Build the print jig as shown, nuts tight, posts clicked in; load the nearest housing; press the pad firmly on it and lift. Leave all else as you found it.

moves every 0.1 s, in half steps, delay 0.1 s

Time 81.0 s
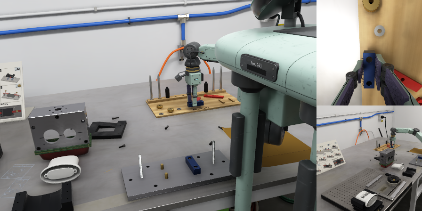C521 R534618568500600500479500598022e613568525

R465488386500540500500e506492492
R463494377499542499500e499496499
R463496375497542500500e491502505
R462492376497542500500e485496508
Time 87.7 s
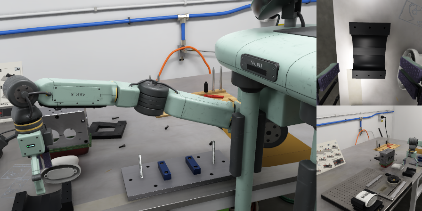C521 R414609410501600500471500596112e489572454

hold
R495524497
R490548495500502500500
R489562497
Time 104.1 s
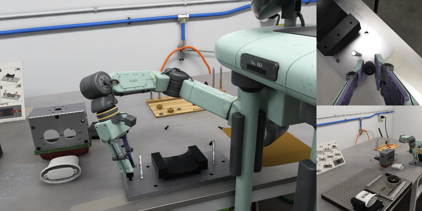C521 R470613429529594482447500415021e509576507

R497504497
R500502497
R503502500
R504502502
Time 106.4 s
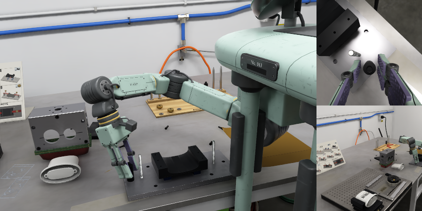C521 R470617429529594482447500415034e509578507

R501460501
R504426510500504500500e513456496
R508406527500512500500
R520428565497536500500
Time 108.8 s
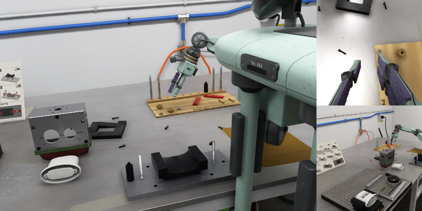C521 R513599554451587497492498600034e621573522

R570498614504572504500
R573500615504572504500
R574500613504570504500
R574500610504570504500e508486488
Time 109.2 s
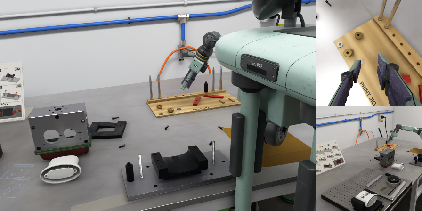C521 R529599578454585524542498591034e629568514

R573498609504570504500e499494499
R573498612504572504500e488496508
R573500612503572503500e479504519
R573502609503572503500
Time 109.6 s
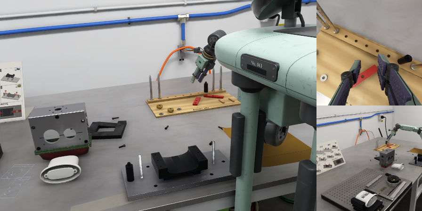C521 R545599602469583546581499558034e629566513

R569512605504566504500
R555536582504544502500
R535560554503518500500
R515548526501504499500
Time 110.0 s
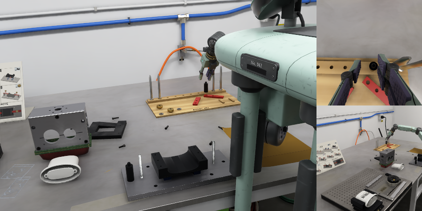C521 R558604621486582555597501524034e624567518

R502520509
hold
hold
hold
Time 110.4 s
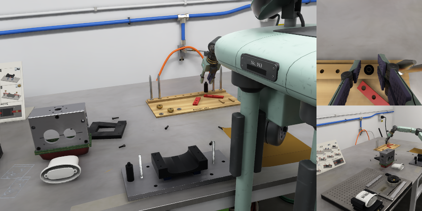C521 R559608623487582556597500523034e624570519

hold
R499518499
R499538499
R500548500
R501544501
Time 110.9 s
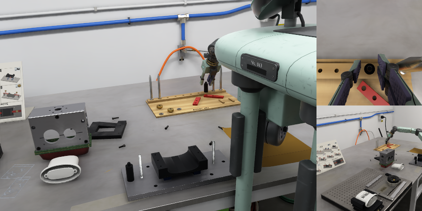C521 R559612623487582555597500523034e624571519

R500530500
R500512500
R500502500
hold
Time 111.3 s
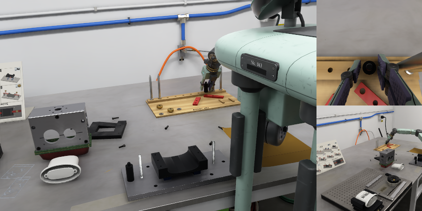C521 R559618623487582556597500523034e625574520

R500500500500500500478
hold
hold
hold
hold
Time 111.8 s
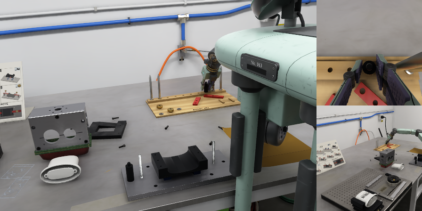C521 R559618623487582556597500523024e625574520

hold
hold
hold
hold
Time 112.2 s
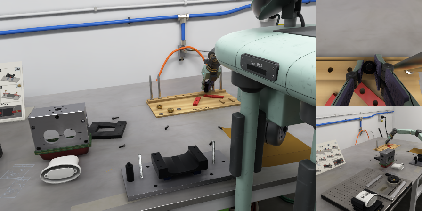C521 R559618623487582556597500523021e625574520

hold
R500478500
R500450500
R500408500
R499382496500498500500
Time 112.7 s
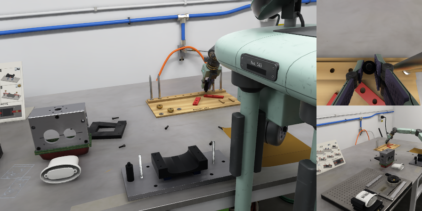C521 R559614623487582556597500523021e625572519

R495384486500488500500
R490404477500474500500
R485446465500456500500
R481478458500444500500
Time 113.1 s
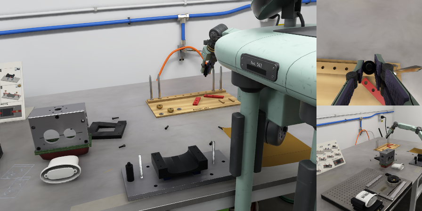C521 R558591620482582554595500532021e622564518

R488496468500458500500
hold
hold
hold
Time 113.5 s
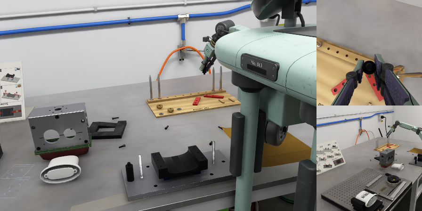C521 R555588614468582547583500556021e626567516

hold
hold
Re499486493
Re498466486
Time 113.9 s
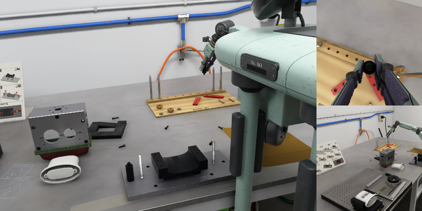C521 R555588614468582547583500556021e626567516

R500498500e495456480
Re495462483
hold
hold
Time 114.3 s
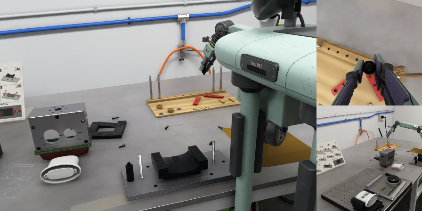C521 R555588614468582547583500556021e625560513

hold
R490498477500470500500e515538508
R480498454500442500500e523562514
R478502442500428500500e519562515
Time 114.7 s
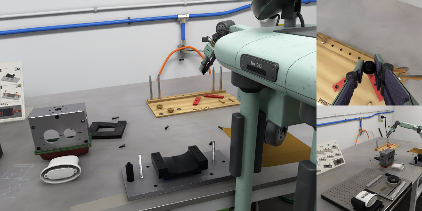C521 R554588611462582543574499567021e626562514

R475500439499428501500e506544513
R475500439499428501500
R474498438500426500500
R475500439500426500500
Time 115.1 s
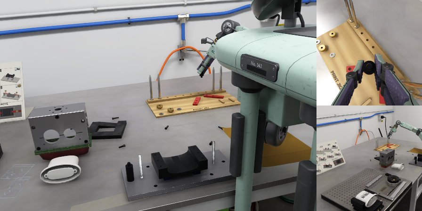C521 R549588599446582519532500595021e628572517

R476500441499428499500e469510525
R478500439499426499500e463502525
R481498439499426499500
R482500438499426501500
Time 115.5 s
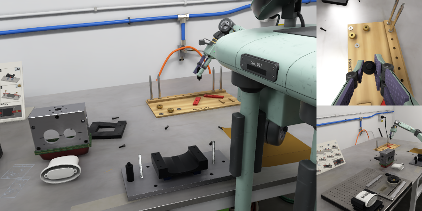C521 R544588587444582490482499598021e623575522

R482500438499426501500e455498524
R485500438499426499500e455482516
R487498437500428497500e457466512
R487498428500430500500e470466503
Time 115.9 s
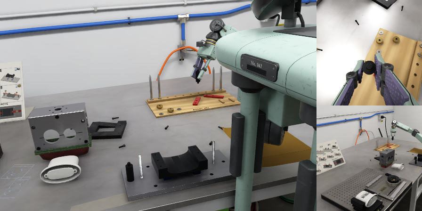C521 R541588574457582463435500576021e614574526

R488498414500432500500e482472500
R488498393500436500500e500476492
R487498375499438499500e512474484
R494498364499440499500e518474481
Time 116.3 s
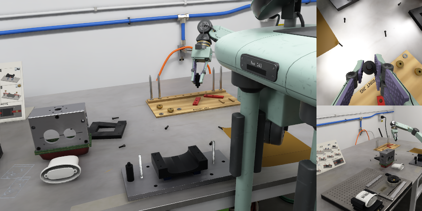C521 R538588554478582448407499537021e611569526

R499496361497440500500e515478484
R501496363497442500500e509482486
R502498361497440500500e502488493
R502498361499440499500e493488498
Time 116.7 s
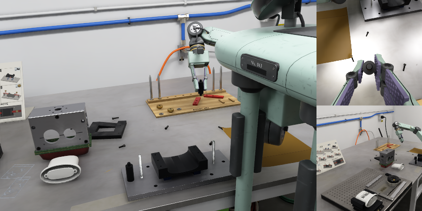C521 R538588526503582443400500495021e614564522

R502498364499442499500e483488505
R502500364499442499500e468498515
R502498367499442501500
R502498364499442501500
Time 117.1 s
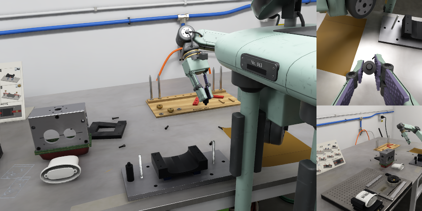C521 R538588497527582450411501454021e610561523

R501498363497442500500e423476515
R501500363499442499500e400476517
R502500361499442499500e363492523
R501498363497442500500e339492515
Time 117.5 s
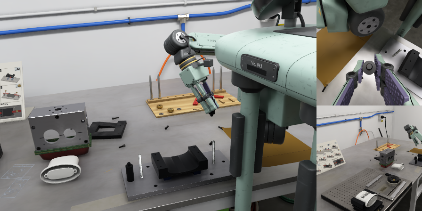C521 R539588469545582466438501421021e595558527

R500498371497446500500e343472490
R501500416497466500500e402472480
R502500466e462492491
Re497504503
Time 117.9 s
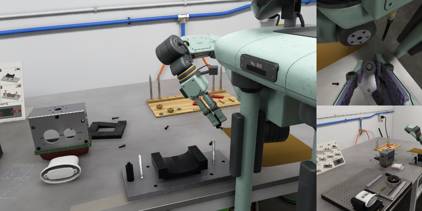C521 R539588448554582481466501406021e566553526

hold
B501499500
B499494501
B497485501
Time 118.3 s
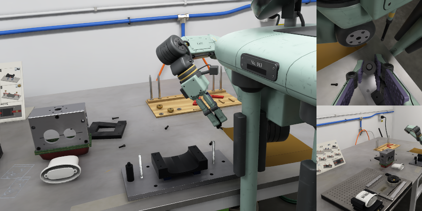C521 R539588448554582480465500406021e566554527

B495475502
B494470502
B493470502
B495475501
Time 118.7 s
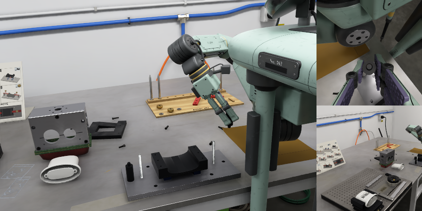C521 R549588449554582480466500406021e574554527

B497485501
hold
R497500500
hold
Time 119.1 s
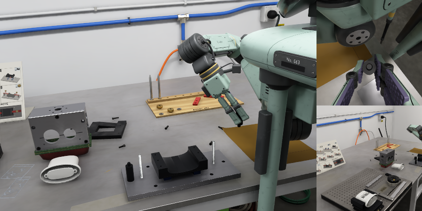C521 R555588449554582480466500406021e581554527

hold
hold
hold
R471508480500488500500e424524498
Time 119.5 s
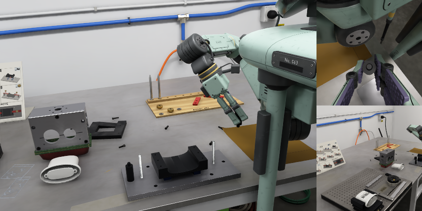C521 R554588448554582480466500406021e581554527

R444520459500478500500e353548489
R435542451501472499500e348544474
R442558453500472500500e379530463
R446558457499474501500e402518456
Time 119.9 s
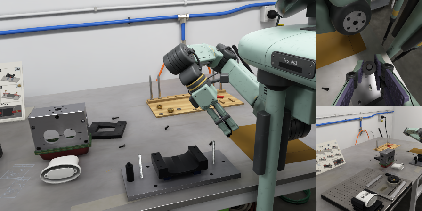C521 R544594441557581489481501402021e558560524

R442554456499476501500
R454552466500482503500
R474552480500490503500
R492534494
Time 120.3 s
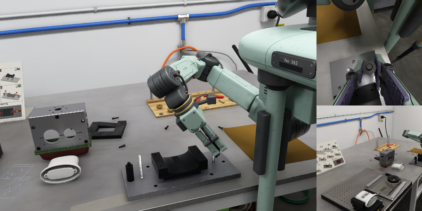C521 R534606433558581498496500400021e539565515

hold
hold
hold
R500500500
hold
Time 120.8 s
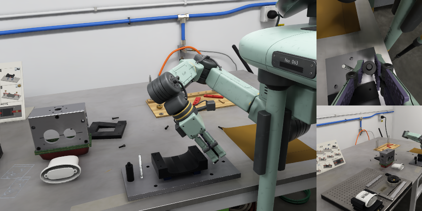C521 R534609433557582498497500400021e537567515

R499500499
hold
R499500499
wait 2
R510460515e521482508
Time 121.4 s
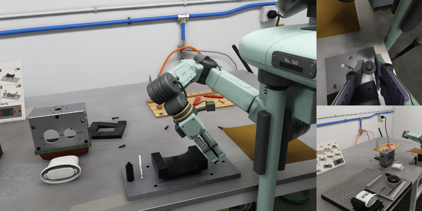C521 R533609432557582498497500400021e537567515

R524420530499500499500e540468515
R533404540e553464520
R534412544e551470519
R530436546
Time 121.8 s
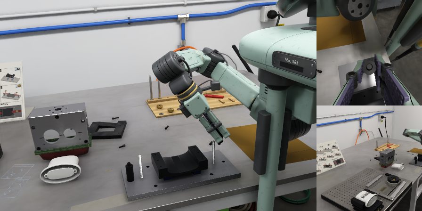C521 R538594439557582497496499400021e544562518

R526464541501498499500
R515508526
R504544510e504522513
R499564501e495526510
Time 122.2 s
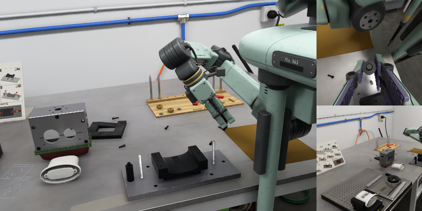C521 R543590446557582498497499400021e552561522

R499566499
R500564500
R500564500
R500564500e497530508
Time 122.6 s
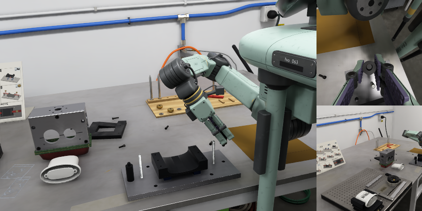C521 R543604446558581498497500400021e551568524

R500560500e498526507
R500538500
hold
hold
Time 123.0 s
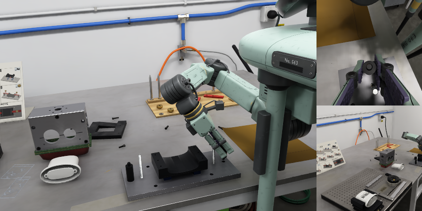C521 R543614445558582498497500400021e550573526

hold
hold
R500502503
R500504503
R500508503
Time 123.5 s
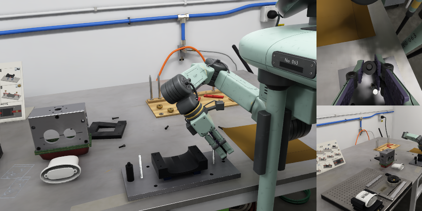C521 R543614445557582498497500400021e550574526

R500510503
R500510503
R500508503
R500506503
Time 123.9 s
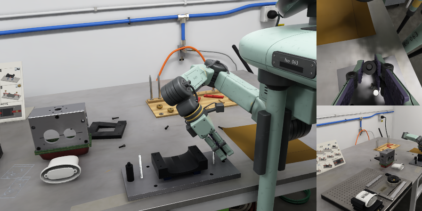C521 R543616445557582498498499400021e550575526

R499504501
R500504500
R503504500
R503502503
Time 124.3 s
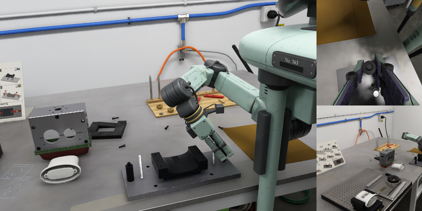C521 R543617445558582498497500400021e549575526

R503502506
R500502506
R497504505
R498510504
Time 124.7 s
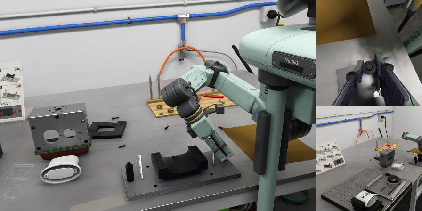C521 R543617445558582498498500400021e550575526

R500516503
R500512503
hold
R500502503
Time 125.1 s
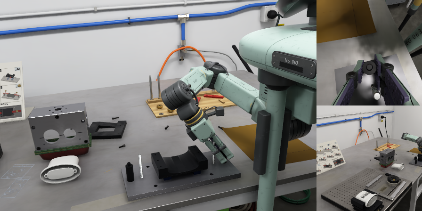C521 R543619445557582498498500400021e549577526

hold
R500504503500502500513
hold
hold
hold
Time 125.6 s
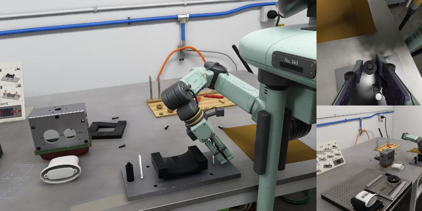C521 R543619446557582498497500400029e550577527

hold
hold
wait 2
R500482500
R500458500e505472493
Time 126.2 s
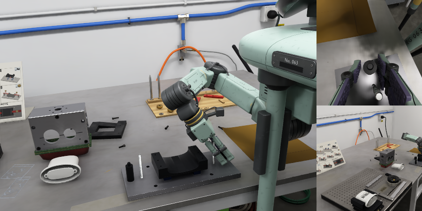C521 R543619446557582498497500400034e550577527

R500420500e508452488
R500394503501502501500e515442487
R502396520505512503500e538446498
R500418543510528505503e567456512
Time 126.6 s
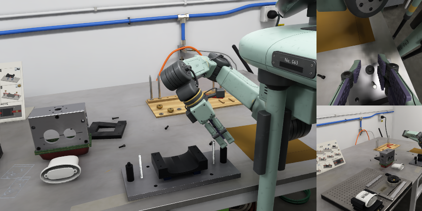C521 R543601446556583498496500400034e552568525

R500456567512546508500e603474529
R499484584516558512500e624490534
R500500594520562514500e633498529
R499502598520564514500e631498517
